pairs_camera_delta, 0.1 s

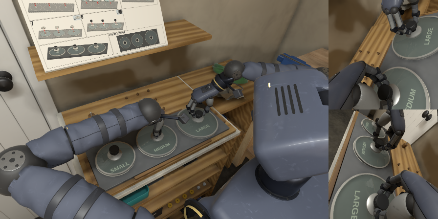R 143 16 859, -5 73 68, -99 5 -13, 27, tips 15 25 124, 24 67 125, 6 67 125, -10 40 60, -21 40 54. L -26 81 776, -6 74 67, -14 66 -74, 25, tips 16 -26 124, 24 -66 126, 7 -67 125, -10 -40 60, -21 -40 55. Base. Camera 671, 5 -73 -68

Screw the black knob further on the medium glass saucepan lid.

R: position x=+0 y=-1 z=+0 rotation rx=-1.0 ry=+13.5 rz=+12.6 grip=-15 thumb thumb_x=+2 thumb_y=+10 thumb_z=-2 index index_x=-1 index_y=-6 index_z=-1 middle middle_x=+0 middle_y=-4 middle_z=-2 ring ring_x=+0 ring_y=+0 ring_z=-2 little little_x=+0 little_y=+1 little_z=-1 | L: position x=+0 y=+0 z=+0 rotation rx=-0.9 ry=+16.0 rz=+14.3 grip=-15 thumb thumb_x=-1 thumb_y=-12 thumb_z=-3 index index_x=-1 index_y=+5 index_z=-1 middle middle_x=+0 middle_y=+6 middle_z=-2 ring ring_x=+0 ring_y=+0 ring_z=-1 little little_x=+0 little_y=-1 little_z=-2 | base forward=+0 left=+0 turn_left=+0.0
